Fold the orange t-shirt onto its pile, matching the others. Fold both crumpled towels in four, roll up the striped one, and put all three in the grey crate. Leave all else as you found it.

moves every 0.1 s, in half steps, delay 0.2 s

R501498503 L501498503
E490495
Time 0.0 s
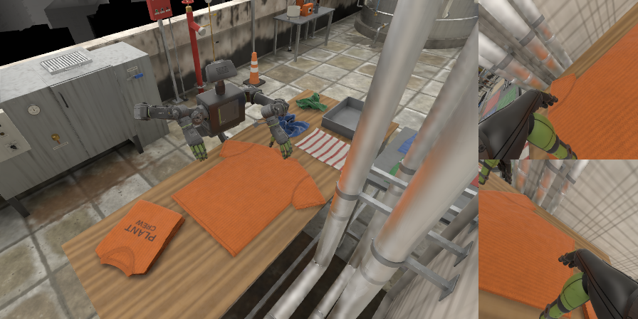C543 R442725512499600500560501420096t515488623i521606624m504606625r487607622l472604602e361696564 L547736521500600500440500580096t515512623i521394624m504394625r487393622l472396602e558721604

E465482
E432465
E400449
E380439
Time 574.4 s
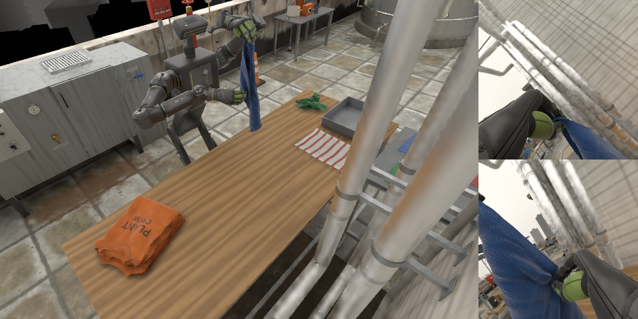C543 R500664554584525548553474419000t514542623i516558626m504557625r487550622l472552609e379677523 L511606566555562445471577557000t515460625i522447626m502453626r488454621l472451609e522618665

Rt504523489i504481493m500493497r500501500l500502500
Rt502507496i504492497m500501499r500508501l498508501
Rt500489500i503508499m500510500r500516501l499515501
Rt498483501i500512499m500512500r500518501l501515500
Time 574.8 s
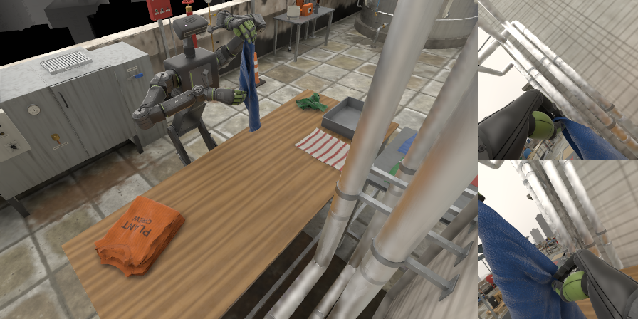C543 R500664554584525548553474419000t515542623i518558626m504556625r487550622l472552609e379677523 L511606566555562445471577557000t515460625i522447626m502453626r488454621l472451609e522618665

Rt499481502i500513500m500511501r500511499l501509499
Rt500490501i500507500m500505500r500505499l501506499
Rt500498500i500502500m500501500
Rt500501500i500499500
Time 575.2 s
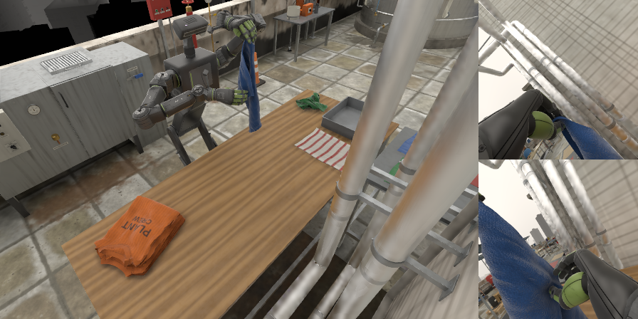C543 R500664554584525548553474419030t515524624i521569625m504570625r487569622l472569609e379677523 L511606566555562445471577557000t515460625i522447626m502453626r488454621l472451609e522618665

hold
hold
hold
hold
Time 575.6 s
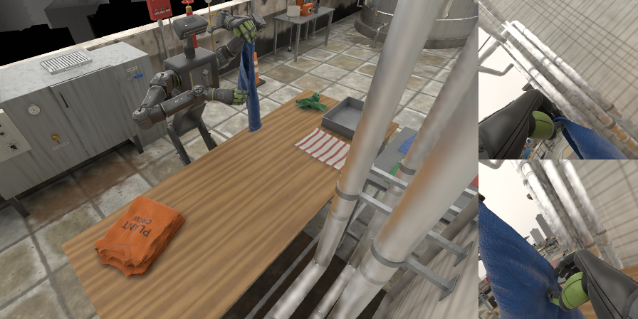C543 R500664554584525548553474419030t515524624i521569625m504570625r487570622l472571609e379677523 L511606566555562445471577557000t515460625i522447626m502453626r488454621l472451609e522618665

R492502497503498500500i500501500l500501500e487494501
R482506490t500499500i500502500m500501500r500501500l500502500
R469510480504496501500
R463516475507494501500t500498500i500502500m500502500r500502500l500502500
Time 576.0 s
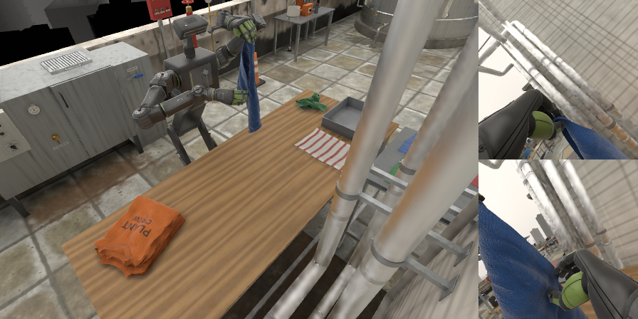C543 R500664554584525549554475420030t515524624i521569625m504570625r487570622l472572609e378677523 L511606566555562445471577557000t515460625i522447626m502453626r488454621l472451609e522618665

R462518470508494503500
R460518472508494503500t500498500i500502500m500502500r500502500l501502500
R462516473507494501500
R462516473507494501500t500498500i500502500m500502500r500502500l500502500
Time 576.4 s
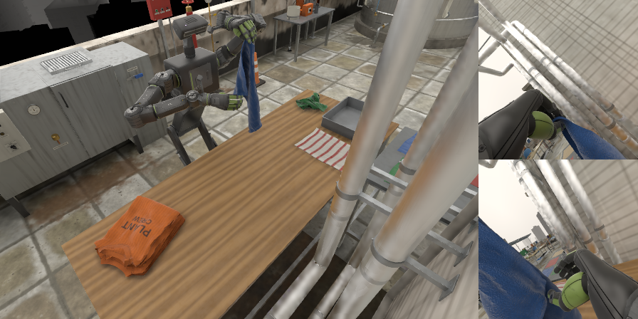C543 R493668549582523553557479421034t515523624i521572625m504571625r487572622l472574609e368676525 L510606566555562445471577557000t515460625i522447626m502453626r488454621l472451609e522618665

R462516473507494501500
R463514475507494501500t500498500r500502500
R470512482506494503500m500501500l500501500
R479506485
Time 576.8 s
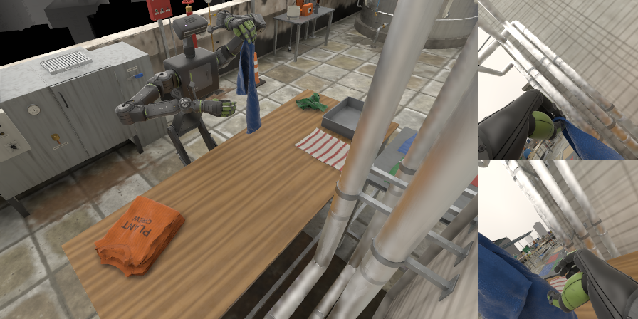C543 R483672542579521558561486422038t515521624i521574625m504574625r487574622l472576609e354672529 L510606566555562445471577557000t515460625i522447626m502453626r488454621l472451609e522618665

R489502492503500500500
hold
hold
hold
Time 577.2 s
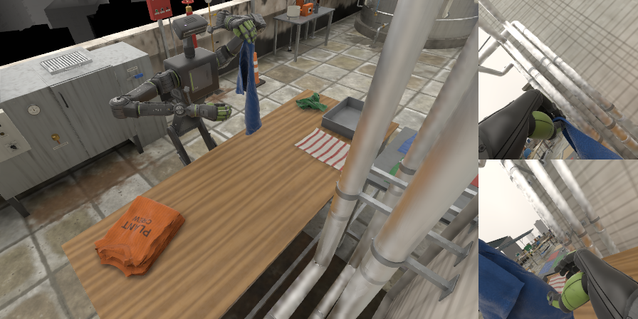C543 R479674538577519560563488423040t515520624i521574625m504574625r487575622l472577609e351667531 L510606566556562445471577557000t515460625i522447626m502453626r488454621l472451609e522618665

hold
R500498506
R501498507
R501498507
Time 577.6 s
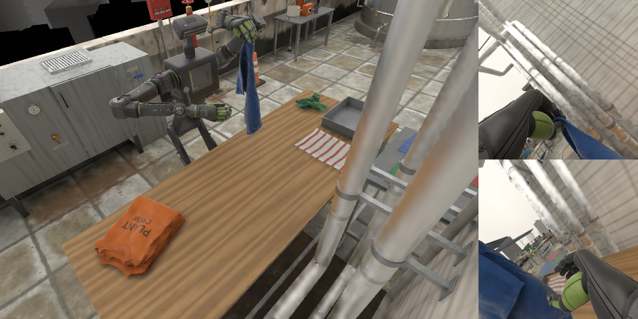C543 R479674538577519560563489423040t515520624i521574625m504574625r487575622l472577609e351667531 L511606566555562445471577557000t515460625i522447626m502453626r488454621l472451609e522618665

hold
hold
hold
hold
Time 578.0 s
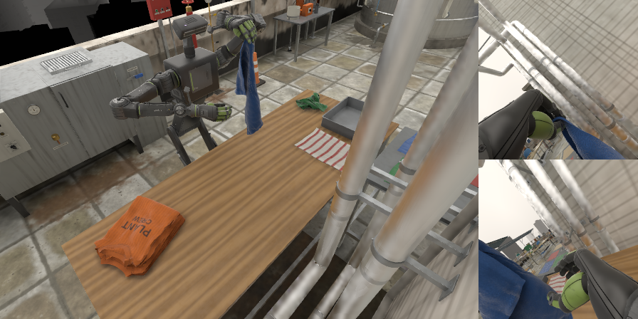C543 R479674539577519560563489423040t515520624i521574625m504574625r487575622l472577609e352668531 L511606566556562445471577557000t515460625i522447626m502453626r488454621l472451609e522618665

hold
hold
hold
hold
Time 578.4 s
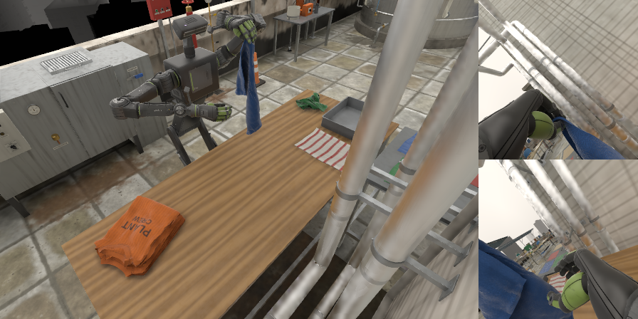C543 R479674539577519560563489423040t515520624i521574625m504574625r487575622l472577609e352668531 L510606566556562445471577557000t515460625i522447626m502453626r488454621l472451609e522618665

hold
hold
hold
hold
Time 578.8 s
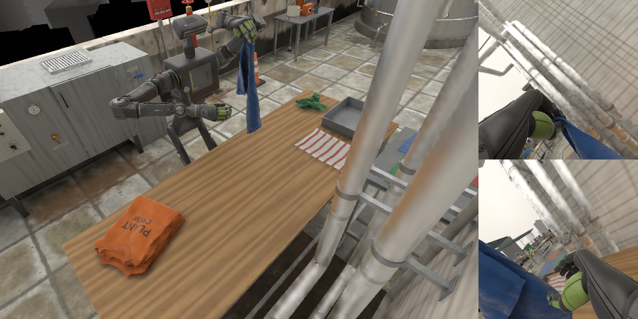C543 R479674539577519560563489423040t515520624i521574625m504574625r487575622l472577609e352668531 L510606566556562445471577557000t515460625i522447626m502453626r488454621l472451609e522618665

R503496506500496500500 L501498504500504500500
R507494504500494500500 L501498504500510500500
R511490503500492500500 L504498504499516501500
R510490501500490500500 L506498503499520501500
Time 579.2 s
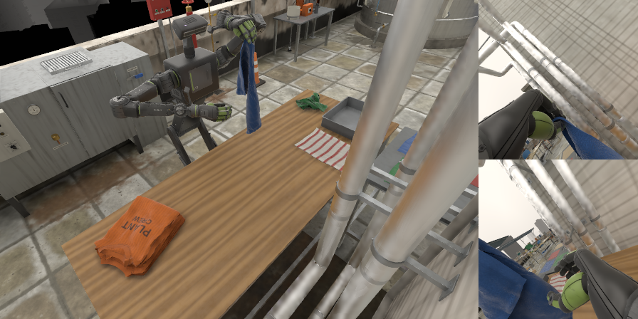C543 R480674539576519562565489425040t515520624i521574625m504574625r487575622l472577609e353664530 L511606566554562443473576559000t515460625i522447626m502453626r488454621l472451609e523619666

R510488499501488499500 L508498503500522500500
R510492499503488500500 L506496503500522500500
R510492501501488501500 L504498501500522500500
R510490501500488500500 L504498501500522500500
